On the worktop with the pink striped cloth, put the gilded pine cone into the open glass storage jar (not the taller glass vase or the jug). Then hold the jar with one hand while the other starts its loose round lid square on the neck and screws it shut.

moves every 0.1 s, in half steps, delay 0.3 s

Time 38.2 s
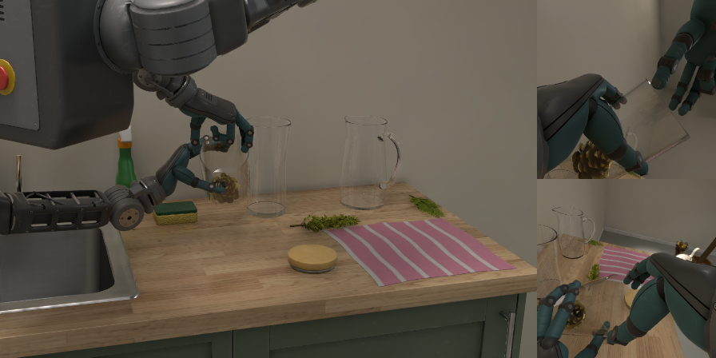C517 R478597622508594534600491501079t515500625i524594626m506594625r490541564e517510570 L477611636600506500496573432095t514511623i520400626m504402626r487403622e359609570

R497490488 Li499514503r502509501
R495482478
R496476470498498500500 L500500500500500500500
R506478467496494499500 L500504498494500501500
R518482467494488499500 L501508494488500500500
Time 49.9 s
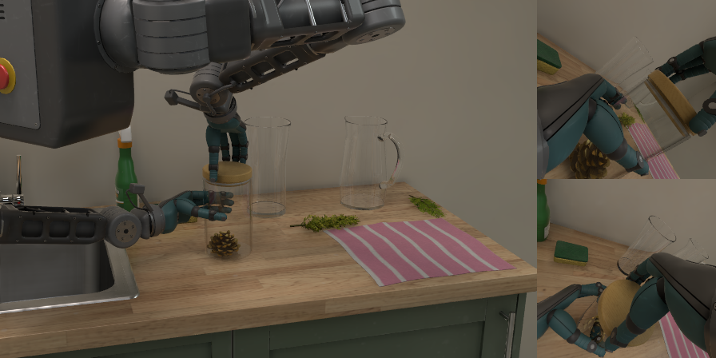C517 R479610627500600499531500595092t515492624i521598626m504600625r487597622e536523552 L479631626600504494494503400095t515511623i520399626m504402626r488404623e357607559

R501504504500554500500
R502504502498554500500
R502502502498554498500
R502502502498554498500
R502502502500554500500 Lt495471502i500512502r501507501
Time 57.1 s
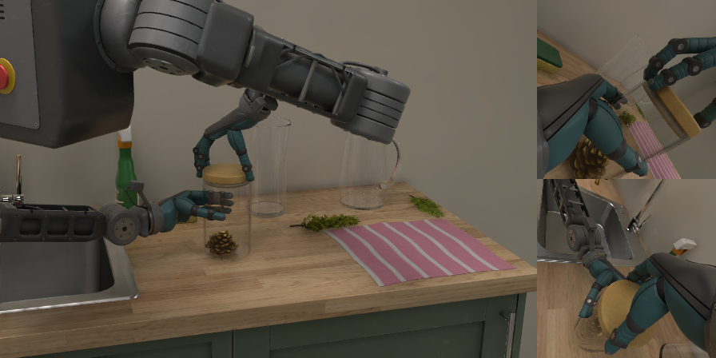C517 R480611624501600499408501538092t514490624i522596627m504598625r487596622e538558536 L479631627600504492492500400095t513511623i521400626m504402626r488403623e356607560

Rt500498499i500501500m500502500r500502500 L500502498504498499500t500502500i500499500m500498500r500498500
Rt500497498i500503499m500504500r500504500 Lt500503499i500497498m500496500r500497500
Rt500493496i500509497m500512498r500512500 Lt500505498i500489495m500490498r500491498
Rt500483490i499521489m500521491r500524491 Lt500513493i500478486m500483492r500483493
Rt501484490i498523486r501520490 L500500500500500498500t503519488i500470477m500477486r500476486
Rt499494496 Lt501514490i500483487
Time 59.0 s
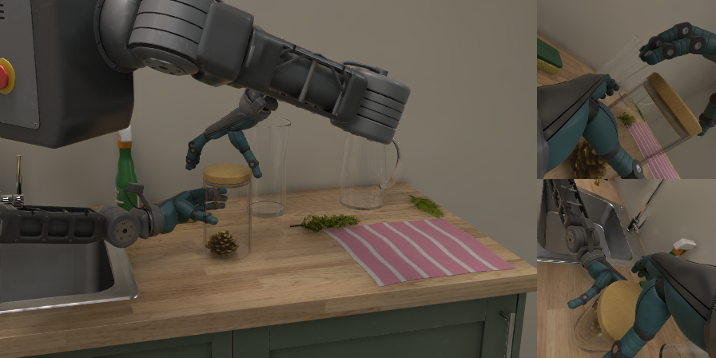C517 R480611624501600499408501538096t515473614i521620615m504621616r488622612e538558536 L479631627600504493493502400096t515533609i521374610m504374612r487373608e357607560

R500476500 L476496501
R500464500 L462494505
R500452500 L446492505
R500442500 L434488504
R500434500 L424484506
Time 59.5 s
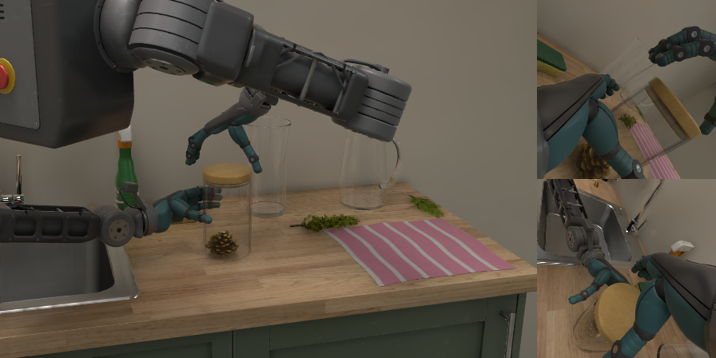C517 R480608624501600499408501538096t515473614i521620615m504621616r488622612e539557536 L475631627600504493493502400096t515533609i521374610m504374612r488373608e354607560

R500432500 L420482506
R500434500 L418482506
R498438500 L424482506
R500446500 L436484504
R500460500 L452488504
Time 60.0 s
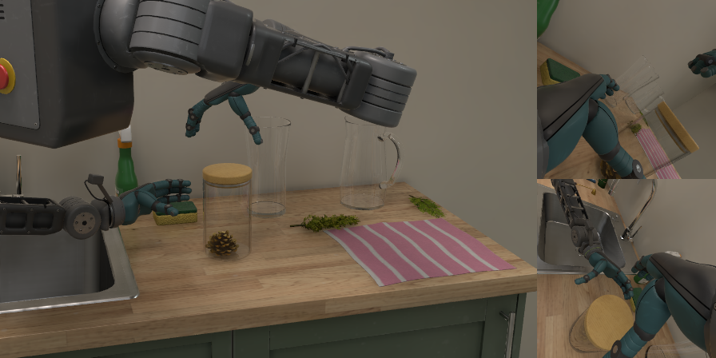C517 R480593624501600500408501538096t515473614i521620615m504621616r488622612e540552537 L457627628600504493493502400096t515533609i521374610m504374612r488373608e339604560

R500472500 L468492502
R500484500 L480494503
L492496501
hold
hold
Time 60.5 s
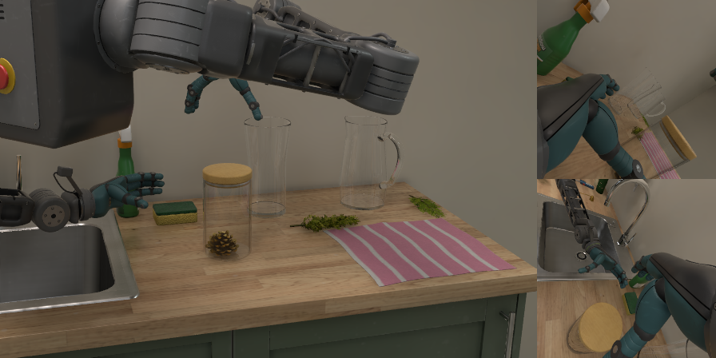C517 R479582623501600499408501538096t515473614i521620615m504621616r488622612e541547538 L444624629600504493493502400096t515533609i521374610m504374612r488373608e325598560

hold
hold
hold
hold
hold
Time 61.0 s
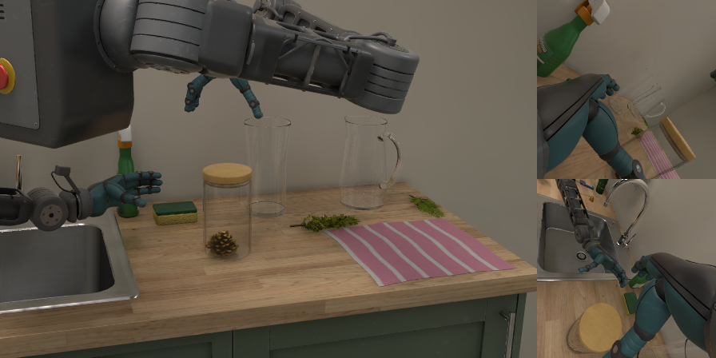C517 R480581624501600499408501538096t515473614i521620615m504621616r488622612e541547539 L444624629600504493493502400096t515533609i521374610m504374612r488373608e324597560

hold
hold
hold
hold
hold
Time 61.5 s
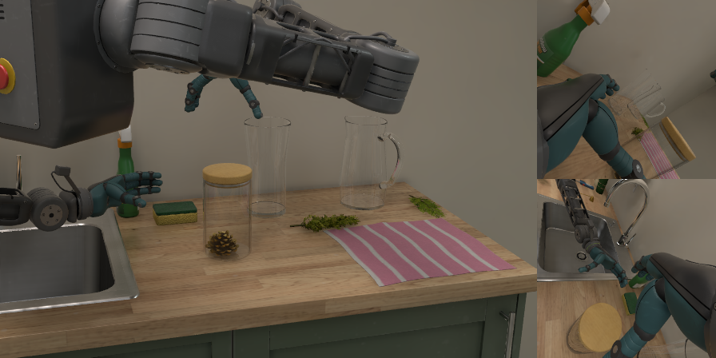C517 R480581624501600499408501538096t515473614i521620615m504621616r488622612e541547539 L444624629600504493493502400096t515533609i521374610m504374612r488373608e324597560

done
